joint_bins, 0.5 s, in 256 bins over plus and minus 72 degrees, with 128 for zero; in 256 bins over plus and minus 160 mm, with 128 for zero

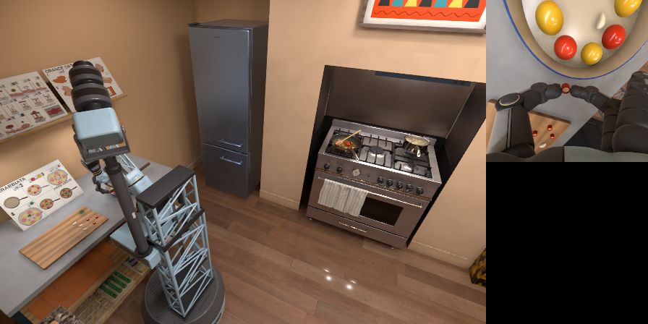R joints -7 35 -13 111 2 44 140, 633 -67 75, -15 -10 -98, -82 -55 18, 13, tips 0 -21 158, 30 117 164, 0 15 160, -30 115 165. Torso joints 489. Base. Camera -881 619 1288, 41 -71 -57, -87 -50 0

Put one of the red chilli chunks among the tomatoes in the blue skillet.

143 136 123 116 129 137 124 17 128 128 128 128 128 128 128 128 128 128 128 128 129 128 128 128
